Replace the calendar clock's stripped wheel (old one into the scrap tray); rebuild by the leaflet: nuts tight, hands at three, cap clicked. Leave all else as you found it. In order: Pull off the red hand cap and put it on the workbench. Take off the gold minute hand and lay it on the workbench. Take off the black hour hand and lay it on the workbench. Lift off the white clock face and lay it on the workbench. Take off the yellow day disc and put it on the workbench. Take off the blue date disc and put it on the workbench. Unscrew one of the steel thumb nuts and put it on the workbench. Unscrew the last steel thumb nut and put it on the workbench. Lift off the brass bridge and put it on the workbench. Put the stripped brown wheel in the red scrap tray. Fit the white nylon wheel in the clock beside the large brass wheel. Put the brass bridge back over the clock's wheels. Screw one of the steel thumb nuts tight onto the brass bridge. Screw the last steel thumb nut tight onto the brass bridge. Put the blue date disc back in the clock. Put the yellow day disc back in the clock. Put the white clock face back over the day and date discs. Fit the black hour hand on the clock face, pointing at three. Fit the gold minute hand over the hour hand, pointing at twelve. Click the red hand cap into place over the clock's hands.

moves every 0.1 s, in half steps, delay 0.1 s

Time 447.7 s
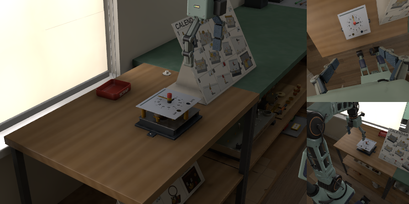C528 R534607511500600499560500580138e614518480

hold
B505502501
B517508504
B530515507
B536519508
B532517508
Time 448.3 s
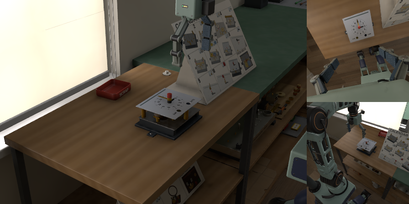C528 R524607512500600499559501581138e607518481

B520510505
hold
hold
hold
hold
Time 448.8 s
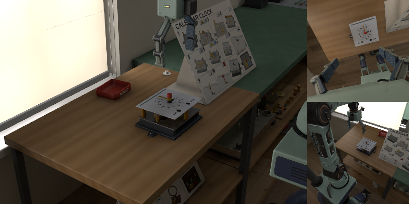C528 R515607512500600499558500581138e596518482

hold
hold
R497508513500500500460
R495518530500500500460
R491534558500500500460
R487548577502500500460
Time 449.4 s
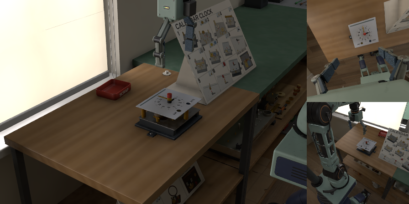C528 R515609515500600499558500581132e594519483

R487558575502500500460
R488562562502500501460
R493552539500500502460
R498538517500500502460
R501520504502500501467
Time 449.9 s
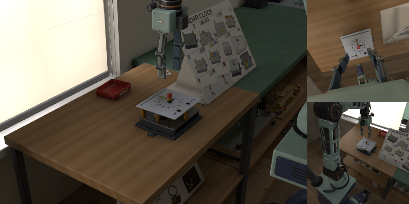C528 R512624532501600499558500581063e583522492

hold
R500500500
hold
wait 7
R500508500
R500518500
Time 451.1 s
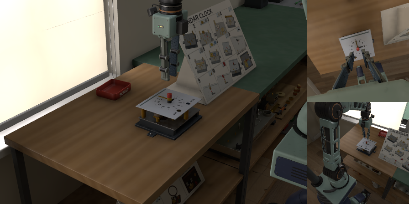C528 R512627532500600500558500581030e583522492

R501534498
R501544498
R501546498
R501542498
R501538498
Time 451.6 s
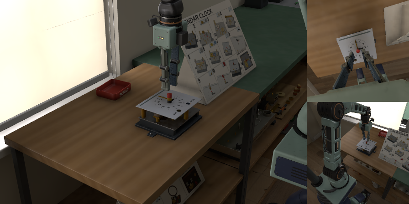C528 R512636532500600500558500581030e580524493

R500534500498500500470
R500520500
hold
hold
hold
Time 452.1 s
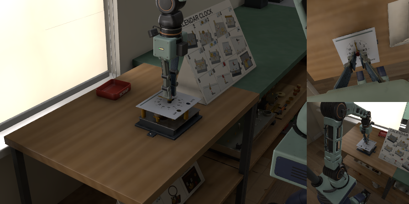C528 R512643532500600499558501581015e577525495

hold
hold
hold
R500484498
R496472499
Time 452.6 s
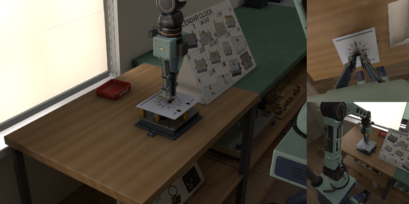C528 R512643532500600499558500581014e577525495

R484470504
R466482512
R437488521
R414494529
R399502534
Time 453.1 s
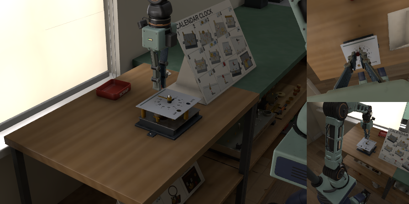C528 R502637535500600499558501581014e573527497

R395510535
R410530530
R431554522
R456580515
R479594507
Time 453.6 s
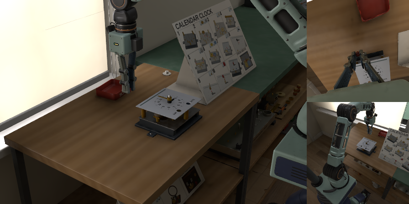C528 R479645543501600499558500581014e553543506

R492586502
R498568500
R502548500
R502532500
hold
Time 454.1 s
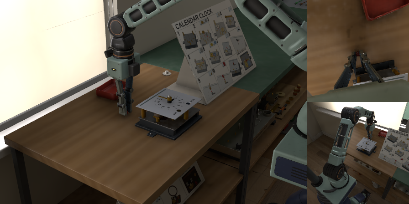C528 R477664543500600499558501581014e546552509

R500504500
hold
hold
R502500500500500500516
hold
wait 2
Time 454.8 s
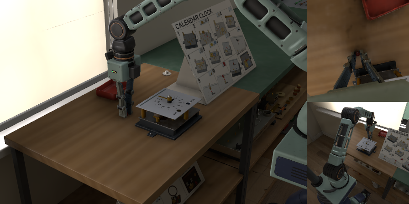C528 R477665543500600499558501581022e546552509

hold
hold
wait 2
R500484500
R500462500
R500432500
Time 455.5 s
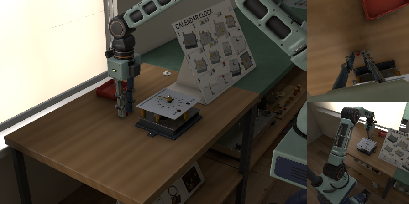C528 R477663543500600499558501581030e546552509

R504410499
R519400495
R540404488
R573434477
R601464466
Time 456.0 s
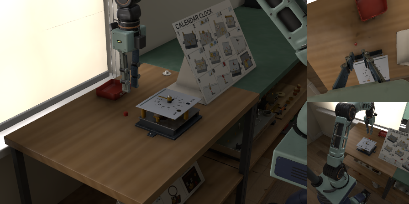C528 R483639541499600500558501581030e556540504

R614486463
R611500463
R586520471
R555532481
R522534491
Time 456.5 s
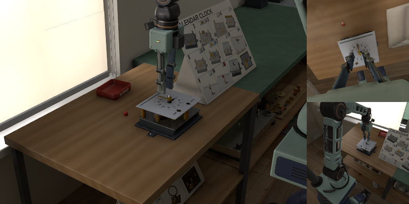C528 R510639533499600500558501581030e577525495

R507528496
R500522500501500498500
R500516500502500500470
R500508500500500500500
hold
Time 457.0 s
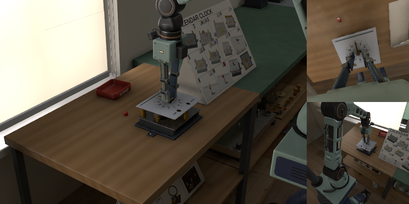C528 R512645532500600500558500581023e576526495

hold
hold
hold
hold
hold
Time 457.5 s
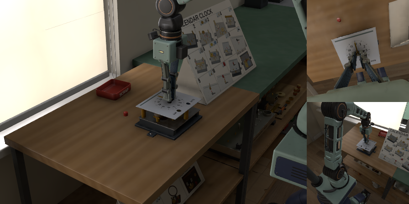C528 R512645532500600500558500581013e576526496

R500492500
R500484500
R500474500
R498468500
R486470510
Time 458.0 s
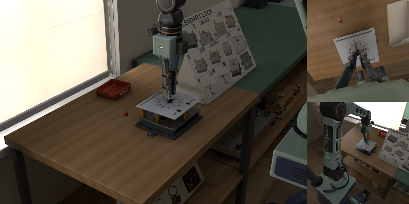C528 R512641532500600500558500581013e577525495

R472480521
R449490537
R430496552
R418502561
R414510564
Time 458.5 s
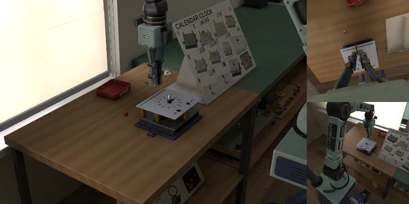C528 R499636541501600499558500581013e570529499

R427532554
R444558542
R467580524
R484592510
R495584503
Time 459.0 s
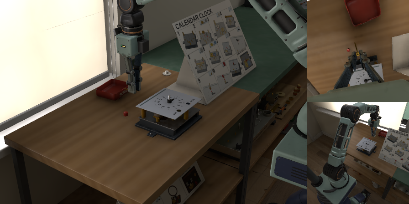C528 R484651552501600499558500581013e554545510

R500566500
R502546500
R502530500
R500514500
hold
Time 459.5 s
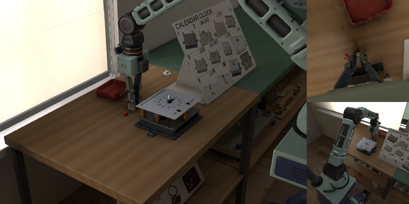C528 R484665553500600500558500581013e549551513

R500500498
hold
hold
hold
R500500500500500500517
hold
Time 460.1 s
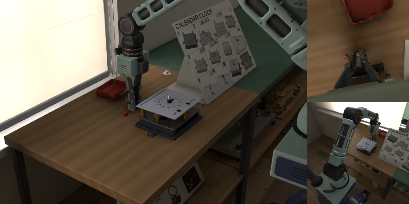C528 R484665552500600500558500581013e549551513

hold
hold
hold
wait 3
R500488500
R500472500
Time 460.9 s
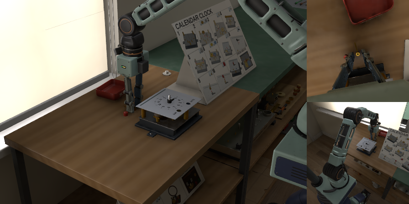C528 R484665552500600500558500581030e549551513

R500442502
R502418500
R502406500
R502408500
R503430497500504498500
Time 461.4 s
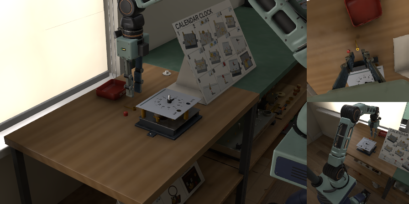C528 R484648552500600500558500581030e554545510

R511458493500512500500
R521480485500532500500
R533490476500556500500
R547498464498580500500
R558500457498596500500
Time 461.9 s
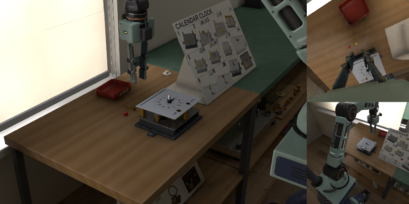C528 R488637549500600500576500565030e559538505

R565500454500602500500
R565500452500602500500
R561500455498598500500
R556500460498592499500
R541504472498572499500
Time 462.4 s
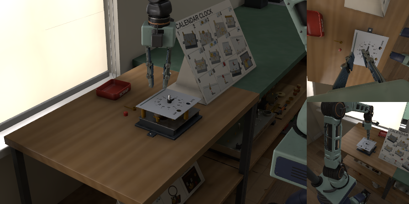C528 R505637537499600500597501478030e571527492

R523508482500548498500
R512524491500524498500
R508540492
R505540497
R502528500500500500500
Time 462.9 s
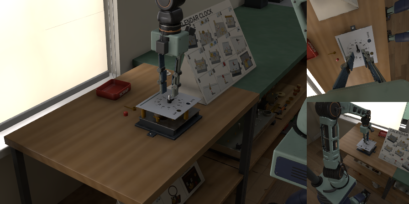C528 R512642532500600500581500442030e573526489

R500522500
R500516500500500500470
R500508500
hold
hold
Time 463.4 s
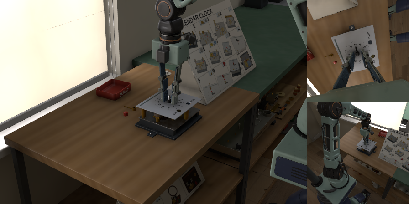C528 R512647532500600500581500441020e571527489

hold
hold
hold
hold
R500490500
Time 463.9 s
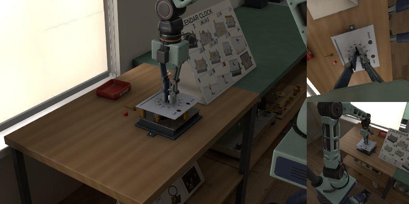C528 R512647532500600500581500442013e571527489

R500478500
R500464500
R504456499
R519458491
R537466483
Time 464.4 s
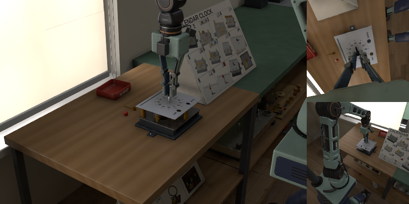C528 R512640532500600500581500442013e574525488

R567480470
R591490458
R598498454
R587510459
R565534470
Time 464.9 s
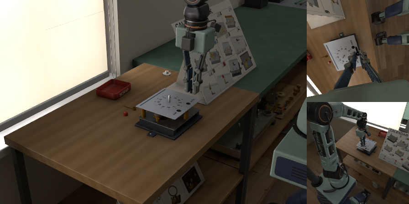C528 R531635523499600501581501442013e595518483

R537558483
R515584492
R503600497
R498590500
R500570500500500502500
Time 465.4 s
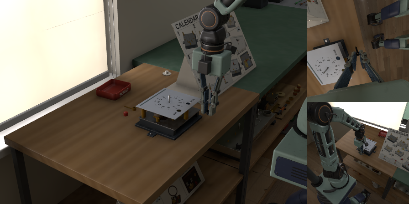C528 R541653519501600500581499442013e591519484

R500548500
R500532500
R500516500
hold
hold
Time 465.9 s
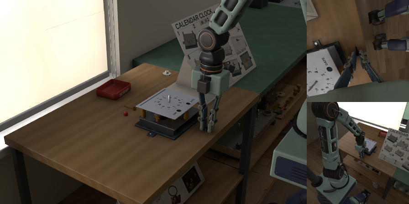C528 R541665519500600500581500441013e580523487

R500504500500500500517
hold
hold
hold
hold
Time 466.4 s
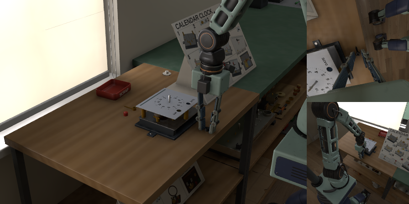C528 R541665519500600500581500441029e580523487

hold
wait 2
R500490500
R500474500500500500493
R500444500500500500494
R500420500
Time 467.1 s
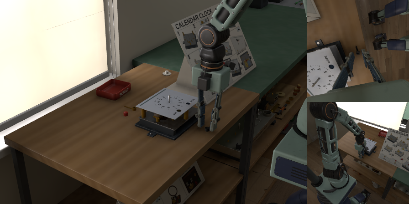C528 R541661519500600500581500441027e583522486

R498406499
R497408497
R495428495501498496500
R490450492504492491500
R485468487509480475500
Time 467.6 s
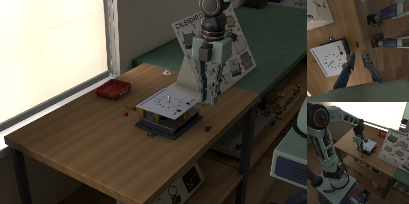C528 R540639518501600501582500443024e601518482

R482478484514466462500
R476486479518458453500
R471490474520454448500
R467492473522452445500e385536468
R466494471522450445500
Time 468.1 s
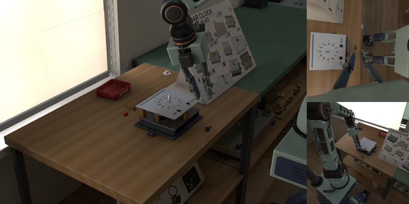C528 R534634512535591522592471472024e584521480

R466498469522450445500
R466500471522452445500
R464502471522450445500
R464502471524450445500
R466504471522452445500
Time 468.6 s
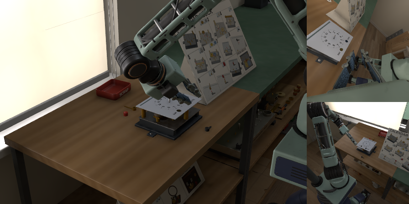C528 R525633505555557561571430502024e557535467

R464506470522452445500
R464506471522450445500
R464508470522450447500
R464508471521452450500
R467508473519458452500
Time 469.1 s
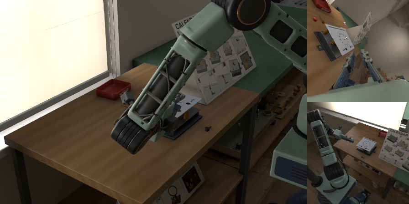C528 R515635497538516591525403507024e543553450

R475508479514468464500
R485506487508480480500
R495502495504490491500e506506480
hold
R500500500
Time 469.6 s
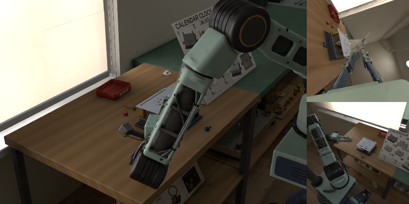C528 R510636493518500598500400500024e541561441

hold
hold
hold
R500510502
R500522502
R501538504
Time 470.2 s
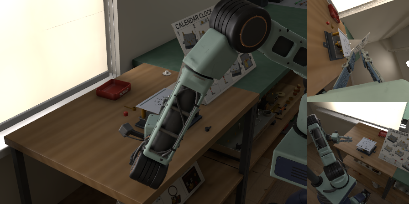C528 R510637493519500598500400500024e541562440

R501550506
R500556510
R501554514
R506540525
R506526535498498499500
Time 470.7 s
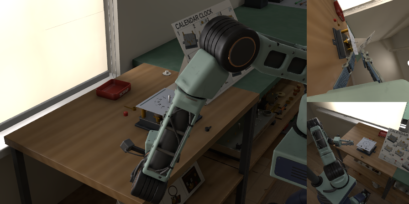C528 R511650495519499598500400499024e536572439

R508512541
R508504541
R507500537
R507500529500500500476
R504500516
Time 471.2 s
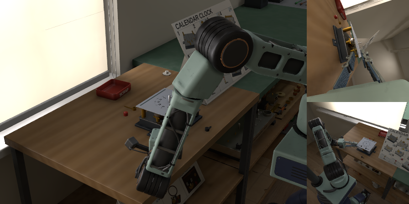C528 R513653506518500598500400500024e534572442

hold
hold
hold
hold
hold
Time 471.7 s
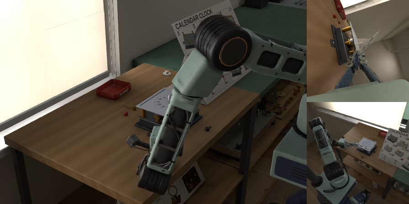C528 R513653508518500598500400500001e534572443

hold
hold
hold
R500488498
R500472498
R500456500
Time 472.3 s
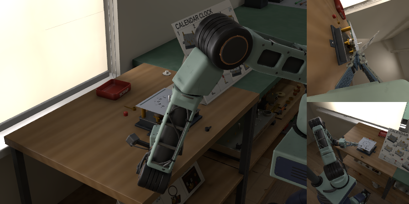C528 R513652508518501598500400501001e534571443

R501450498
R503456487
R506466474502498500500
R506478466502490500500
R508488463502478500500
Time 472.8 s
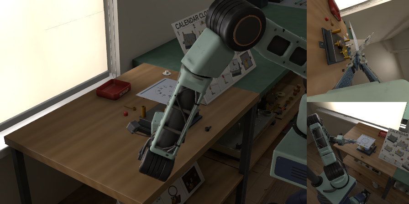C528 R514641504516501599500400501001e540561443

R510496448502468500500
R513498427502462501500
R517500408500456502500
R519500397500454500500e552484451
R521500396502454500500e550490451
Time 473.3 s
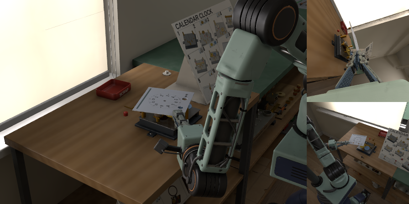C528 R518640485480501598500400501001e551556432

R518502403502454501500
R514508421500456502500
R509518444500464500500
R507534459500480500500
R507550468
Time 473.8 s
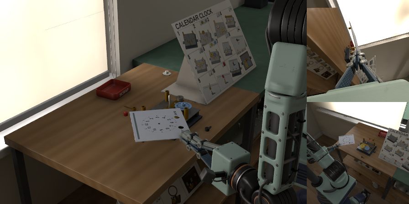C528 R522643463444500583500400500001e563555420

R503570479
R502582491
R500576498
R500562500
R500544500
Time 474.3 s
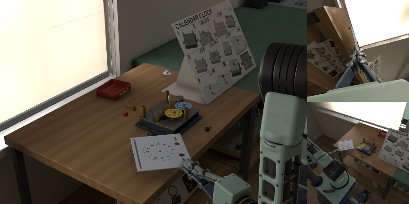C528 R522662459444500583500400500001e559573411

R500528500
R500516500
R500510500
R500506500
hold
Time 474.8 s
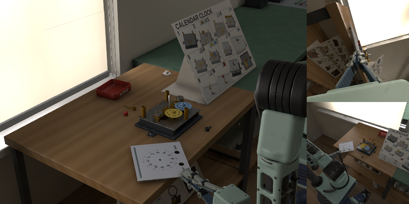C528 R522668459444499583500400499001e558580408

hold
R500502500498498499518
hold
hold
hold
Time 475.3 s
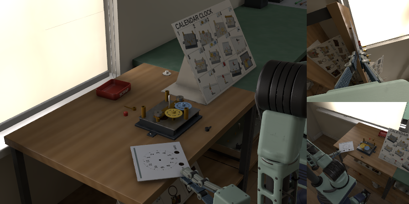C528 R522668459443500582500400500016e558580408

hold
hold
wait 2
R506500492
R514500480
R523500468
